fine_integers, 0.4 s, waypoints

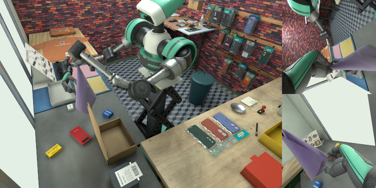R 520 -195 211, -42 83 -36, 89 45 1, 27, tips 15 26 125, 21 68 126, 4 68 125, -13 69 121, -27 71 109. L 487 -114 407, 43 -56 -71, 83 56 6, 0, tips 13 -41 125, 21 -50 125, 4 -50 125, -12 -47 122, -28 -49 109. Base. Camera 625 765 869, -42 -65 -63, -85 53 2
52024,-19485,21070,-10442,-17239,-7307,2711,1464,2603,12451,2103,6850,12562,431,6777,12507,-1268,6918,12144,-2744,7114,10921,48684,-11440,40697,11522,21000,-3933,0,1284,-4091,12483,2055,-4965,12533,446,-4955,12492,-1238,-4728,12192,-2795,-4928,10943,0,0,0

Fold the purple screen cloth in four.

52994,-18508,21209,-9764,-17622,-6566,2731,1458,2559,12458,2100,6844,12564,433,6798,12486,-1269,6996,12145,-2732,7185,10918,48651,-11425,40688,11536,20995,-3937,0,1832,-6901,11247,1934,-3374,11844,481,-4324,12167,-1238,-4798,12191,-2787,-5010,10941,7,-1,-1
